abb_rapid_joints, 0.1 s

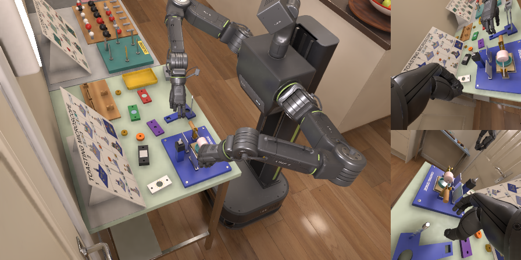R joints 119 47 -120 126 97 -35 9, 414 -58 91, -2 3 -100, 39 92 2, 43, tips 12 11 105, 20 67 105, 5 67 105, -8 34 56, -18 33 50. L joints 134 73 -117 109 115 -64 -15, 472 279 202, 0 0 -100, -67 74 0, 0, tips 12 -35 104, 20 -42 105, 5 -42 105, -8 -35 51, -18 -34 46. Torso joints 609. Base. Camera 803 759 1046, -32 -56 -76, -90 43 6
T_ROB_R: MoveAbsJ [119.0,46.6,-119.5,126.2,97.4,-34.8,9.2], vmax, fine, tool0;
T_ROB_R: g_MoveTo 43.3;
T_ROB_R: Set_thumb [12.4,11.3,104.6];
T_ROB_R: Set_index [20.0,67.5,105.1];
T_ROB_R: Set_middle [4.9,67.0,105.1];
T_ROB_R: Set_ring [-8.3,34.1,55.7];
T_ROB_R: Set_little [-18.1,33.1,50.0];
T_ROB_L: MoveAbsJ [133.6,73.0,-117.0,108.5,115.4,-64.2,-15.4], vmax, fine, tool0;
T_ROB_L: g_MoveTo 0.0;
T_ROB_L: Set_thumb [12.4,-35.3,104.0];
T_ROB_L: Set_index [19.7,-41.8,105.2];
T_ROB_L: Set_middle [4.9,-41.6,104.7];
T_ROB_L: Set_ring [-8.4,-34.7,50.9];
T_ROB_L: Set_little [-17.8,-33.9,46.1];
Set_torso [608.8];
Set_base [0.0,0.0,0.0];

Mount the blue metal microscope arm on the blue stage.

T_ROB_R: MoveAbsJ [113.0,51.6,-115.9,124.1,109.7,-39.7,-17.8], vmax, fine, tool0;
T_ROB_R: g_MoveTo 43.5;
T_ROB_R: Set_thumb [12.5,10.9,104.1];
T_ROB_R: Set_index [19.9,67.9,104.6];
T_ROB_R: Set_middle [4.9,66.9,105.1];
T_ROB_R: Set_ring [-8.3,34.2,55.8];
T_ROB_R: Set_little [-17.8,32.6,49.7];
T_ROB_L: Set_thumb [12.7,-38.9,102.8];
T_ROB_L: Set_index [18.9,-39.1,104.1];
T_ROB_L: Set_middle [4.5,-40.3,103.9];
T_ROB_L: Set_ring [-8.5,-34.9,50.9];
T_ROB_L: Set_little [-17.4,-34.0,46.1];
Set_base [0.1,0.0,0.0];
